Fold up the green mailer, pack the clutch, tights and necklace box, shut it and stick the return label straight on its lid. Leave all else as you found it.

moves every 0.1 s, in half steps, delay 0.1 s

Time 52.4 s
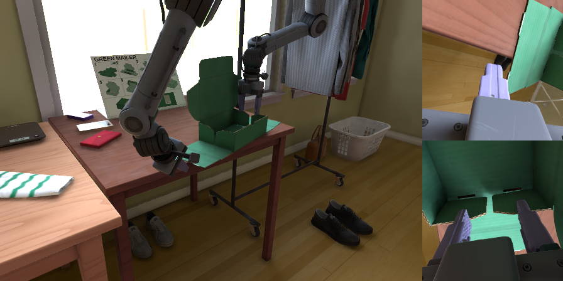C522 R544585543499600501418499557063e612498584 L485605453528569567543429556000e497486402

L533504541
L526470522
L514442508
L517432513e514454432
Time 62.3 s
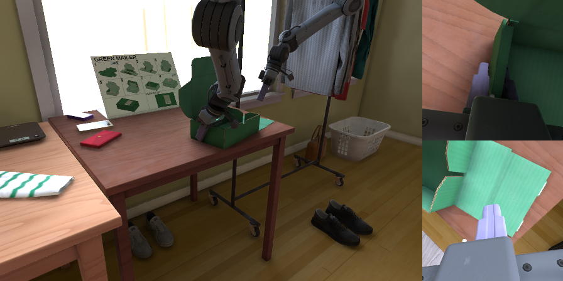C522 R560580572461588471511535593000e648476591 L494600506463588530562500578013e508499418

R531546561450558501500 L479500515504502502500
R528554556453552502500 L479502512506500499500
R517570541464534505500 L486502508514500492500
R505578525476516507500 L490500503519500489500
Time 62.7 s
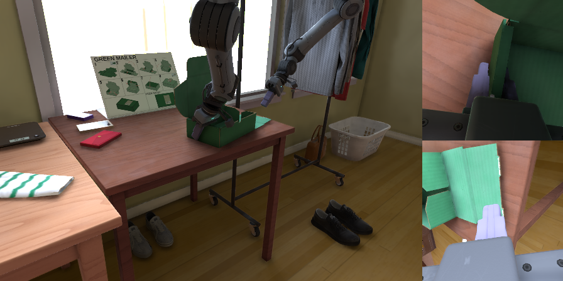C522 R567591584447575461545564562000e646479588 L491600509465588532563497578013e506499420

R497550511487506505500 L496500500514500492500
R500518504
R506504503
hold
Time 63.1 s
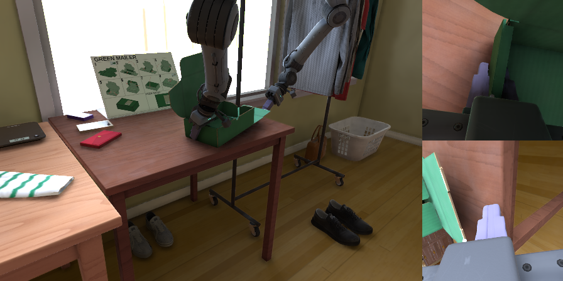C522 R567600587442569457545571554000e635487589 L490600509470587538562488577013e505497416

R498500497 L500502500
R483502480
R467502459
R461498449
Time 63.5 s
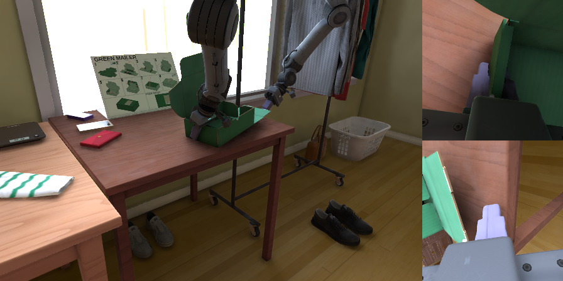C522 R564600584442570457545571555000e636487588 L490600509470587538562488577013e505497416

R464492454 L500502500501500502500
R475480468 L501502502497500506500
R483470480 L501502502491500512500
R488466484 L502504503487500514500
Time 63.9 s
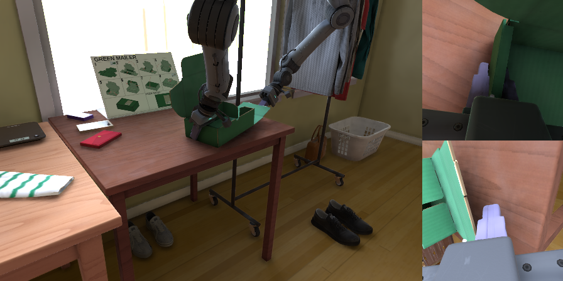C522 R557597575443570457545571555000e637489583 L490600509468588536563492578013e506498417

R485466483501500502540 L501504502489500513500
R481464479501500502540 L501502502493500508500
R477464472500500500540e515490498
R474466467500500500540
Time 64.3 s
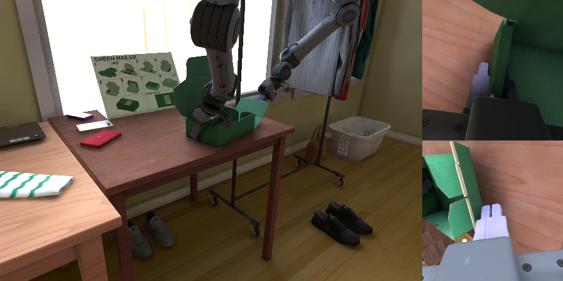C522 R554589571442570458545570555009e642486582 L490600509463588529563501578013e507499421

R473470465500500500540
R472476463498500501536
R470480464
R471482466
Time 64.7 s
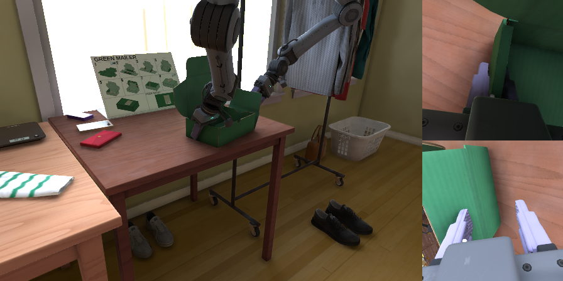C522 R548583563442570457544571555065e644486580 L490600509463588529563501577013e507499421

R473484465
R473490465
R472494463
R470498464502500499500
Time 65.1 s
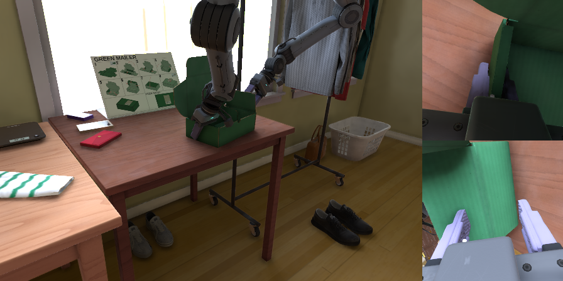C522 R541580555442570457544571555066e643488577 L490600509463588529563501577013e507499421

R471502466505500497500
R471504466508500493500
R475508468510500489500
R481512476517500485500
